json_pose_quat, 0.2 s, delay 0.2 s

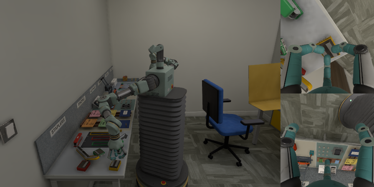R 240 -421 313, 0 0 -100, 0 100 0, 142, tips 0 -82 147, 71 41 147, -71 41 147. L 76 685 50, 0 -1 -100, -97 -23 0, 18, tips 0 19 131, 14 -8 131, -14 -8 130. Base. Camera -468 1457 799, 40 -85 -33, -91 -42 -3
{"right": {"position": [0.240, -0.421, 0.313], "rotation": [0.001, 0.000, -1.000, 0.000], "gripper": 0.142, "thumb": [0.000, -0.082, 0.147], "index": [0.071, 0.041, 0.147], "middle": [-0.071, 0.041, 0.147]}, "left": {"position": [0.076, 0.685, 0.050], "rotation": [0.003, 0.785, -0.620, 0.001], "gripper": 0.018, "thumb": [0.000, 0.019, 0.131], "index": [0.014, -0.008, 0.131], "middle": [-0.014, -0.008, 0.130]}, "base": [0.000, 0.000, 0.000]}

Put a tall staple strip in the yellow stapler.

{"right": {"position": [0.241, -0.421, 0.313], "rotation": [0.002, 0.000, -1.000, 0.000]}, "left": {"position": [0.071, 0.705, 0.043], "rotation": [0.001, 0.781, -0.624, 0.001], "gripper": 0.023, "thumb": [0.000, 0.019, 0.133], "index": [0.017, -0.010, 0.133], "middle": [-0.017, -0.010, 0.133]}}
